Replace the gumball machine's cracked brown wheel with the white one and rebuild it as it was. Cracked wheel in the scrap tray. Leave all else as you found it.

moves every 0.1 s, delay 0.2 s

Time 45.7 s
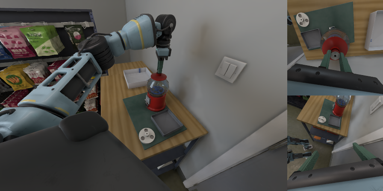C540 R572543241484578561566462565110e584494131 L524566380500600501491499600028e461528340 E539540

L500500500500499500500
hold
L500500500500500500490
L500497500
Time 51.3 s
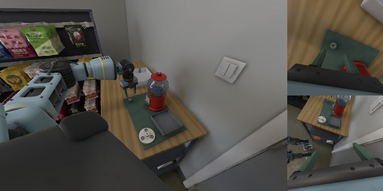C540 R572543242484578561566462565110e584493131 L477614386501600506585496552057e416549338 E539540

L513468497506517500500
L513468497506517500500
L513469497505517500500
L513468497505518500500
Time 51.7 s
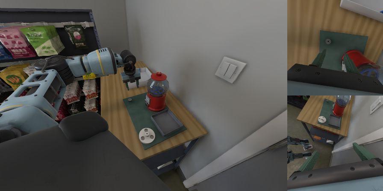C540 R572543242484578561566462565110e584494131 L483600385504599515596492528057e415545337 E539540

L513468497506518500500e502488500
L513468496506517500500e503487500
L513468496506517500500
L515468496506517500500
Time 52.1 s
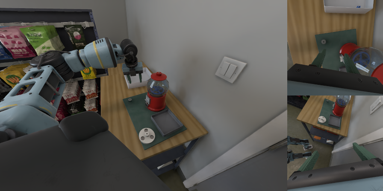C540 R572543241484578561566462565110e584493131 L489586384509597521600491501057e416541337 E539540

L516471496506517500500
L518472496506517500500
L520474495506517500500
L523476493505517499500
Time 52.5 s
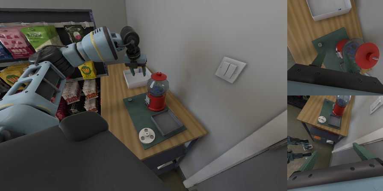C540 R572543242484578561566462565110e584493131 L495573382515595527596492474057e418537337 E539540

L524479492505517499500
L527480492506517500500
L529483492506517500500
L528485492506516500500e515491503
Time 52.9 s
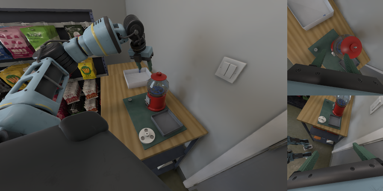C540 R572543242484578561566462565110e584493131 L506563379523593529586494450057e423533338 E539540

L526489493505514500500e514492502
L523500498504511500500e513497503
L519511502502508500500
L513514504
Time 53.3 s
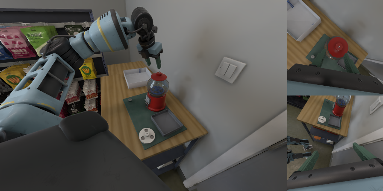C540 R572544242484578561566462565110e584493131 L518557376530590531573499432057e430530340 E539540

L507511504
L503507502
hold
L500500500
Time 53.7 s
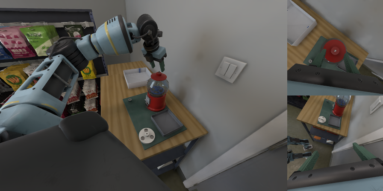C540 R572543241484578561566462565110e584493131 L522562378532590530569500428057e433531341 E539540

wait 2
L501504501500500500490
L503509502
L505515504
L506518506
